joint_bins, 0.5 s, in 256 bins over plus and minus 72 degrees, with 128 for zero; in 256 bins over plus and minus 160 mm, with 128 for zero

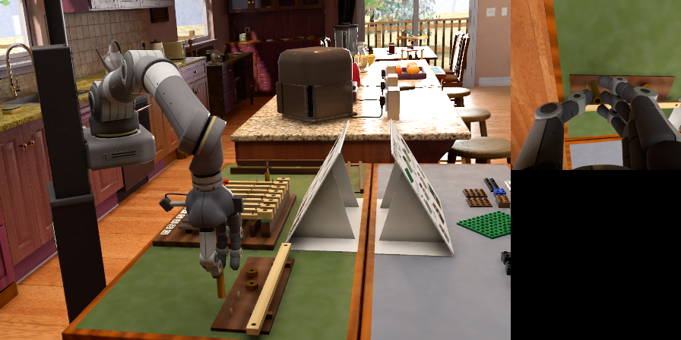R joints 83 68 -5 41 -17 91 -172, 140 -730 120, 7 9 -99, 55 83 12, 12, tips 0 -17 175, 30 13 177, 0 18 178, -30 14 177. Torso joints 788. Base. Camera -164 -1785 627, 34 90 -27, 93 -37 -6

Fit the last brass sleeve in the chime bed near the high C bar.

127 124 128 133 128 126 129 0 128 128 128 128 128 128 128 128 128 128 128 128 128 128 128 128
